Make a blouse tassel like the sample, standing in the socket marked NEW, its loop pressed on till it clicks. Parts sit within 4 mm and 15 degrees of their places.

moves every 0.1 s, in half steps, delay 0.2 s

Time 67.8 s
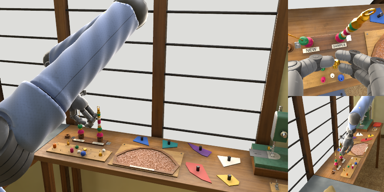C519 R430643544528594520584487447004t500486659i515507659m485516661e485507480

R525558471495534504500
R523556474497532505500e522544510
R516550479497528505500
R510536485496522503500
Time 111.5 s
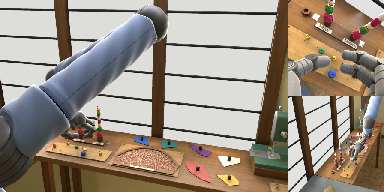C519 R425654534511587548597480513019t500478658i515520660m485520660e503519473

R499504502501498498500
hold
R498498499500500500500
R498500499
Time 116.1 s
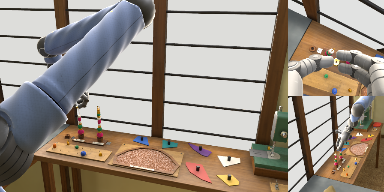C519 R414621559516587546598481503005t500485659i515509659m485515661e489503474

hold
R496498511504500502500
R496498528505500503500
R496496532507500504500
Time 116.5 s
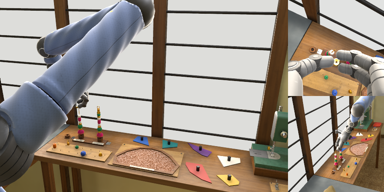C519 R414621560516587548598481503005t500485659i515509659m485515661e489503474

R495496529507500504500
R496500516
R496504503
R496508498
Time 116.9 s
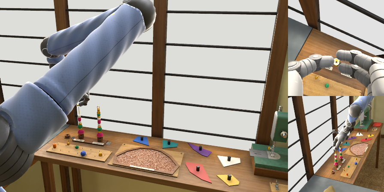C519 R414621567514585551599483502005t500485659i515509659m485515661e490506476

R496512498
R498516499
R498520499
R496528498
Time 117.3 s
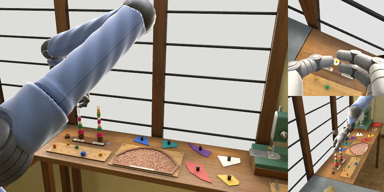C519 R414624567514585551599483502005t500485659i515509659m485515661e490508477

R496536498e498522515
R498534499
R498524499
R499512497
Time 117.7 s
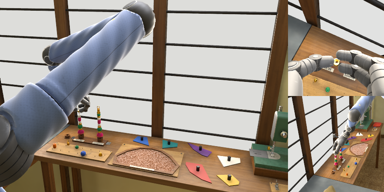C519 R414631567514585551599483502005t500485659i515509659m485515661e490511480

R497502496
hold
hold
Rt500501500m500497499
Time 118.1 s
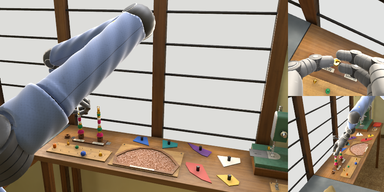C519 R414633566514585551599483502005t500485659i515509659m485515661e490513480

Rm500499499
Rt500499500i500501500m500501500
Rt500498500i500503500m500503500
Rt500496500i500504500m500504500
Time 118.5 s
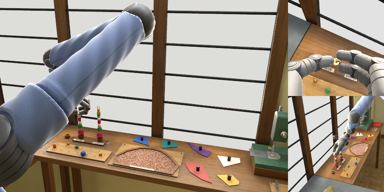C519 R414633566513585551599483502005t500485659i515509659m485515660e490513480

Rt500493500i500511501m500507500
Rm500504500
hold
hold
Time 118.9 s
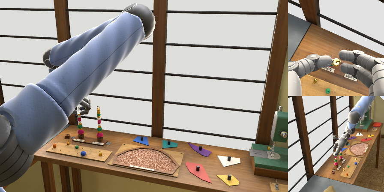C519 R414633566513585551599483502019t500478659i515519660m485521661e490513480

hold
R497496496
R497494480
R499492461
R499490436
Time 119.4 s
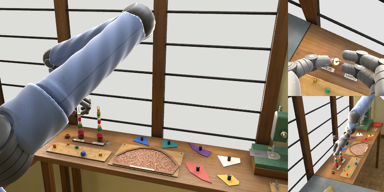C519 R414633565513585551599483502022t500477659i515521660m485522661e490512480

R501492419499496497500e520484472
R500506418499486497500e533496468
R501526428496478498500e548520471
R503542449495472497500e555542478
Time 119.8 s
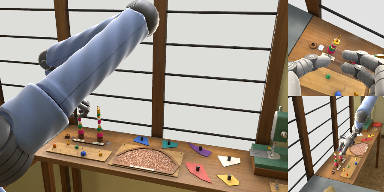C519 R414632549512584552598482506022t500477659i515521660m485522661e495509474

R504552472495468497500e558556482
R502556485495466497500e557562483
R499554490495466497500e554564484
R498554492496466498500e554564482
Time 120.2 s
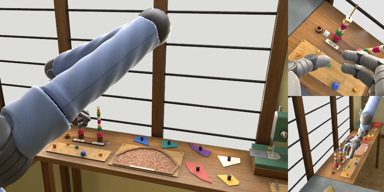C519 R415643542502586551594481529022t500477659i515521660m485522661e505519471

R497554494496466498500
R497546496496472498500
R498534499498478499500
R498518499
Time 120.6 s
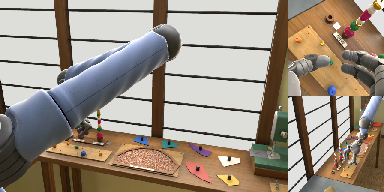C519 R415655541492588547584480551022t500477659i515521660m485522661e513530469

R497504496499496502500
hold
R498496499500500500500
R498500499
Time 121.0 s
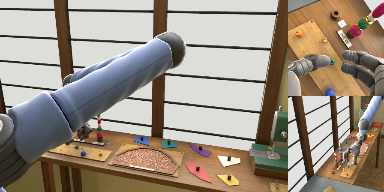C519 R415658540489588546581481556022t500477659i515521660m485522661e515533468

R494512499
R492524498
R494530499
R496530500
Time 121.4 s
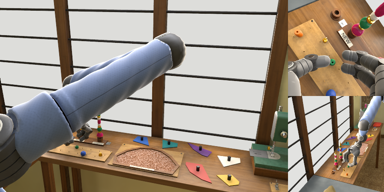C519 R414661540489588546581481556022t500477659i515521660m485522661e515536469

R496524498e502518505
R498514499
R498504499
hold
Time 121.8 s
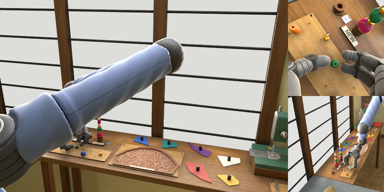C519 R414667541490588546581481556022t500477659i515521660m485522661e514539471

hold
Rt500507500i500495500m500494500
R496498498
Rt500506500i500495500m500494500
Rt500504500i500495500m500494500
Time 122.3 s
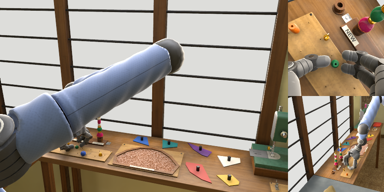C519 R414667541489588546581481556016t500480659i515519660m485519661e514539471

Ri500495500m500494500
Rt500498499i500495500m500500499
Ri500495500
Ri500495500
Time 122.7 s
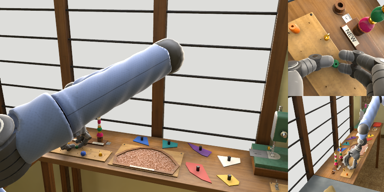C519 R414667540489588546581481556007t500484660i515514660m485514661e514539471

Rt500502499i500500499m500498499
Rt500504499i500500499m500497499
Rt500504500i500498500m500497500
Rt500501500i500499500m500499500
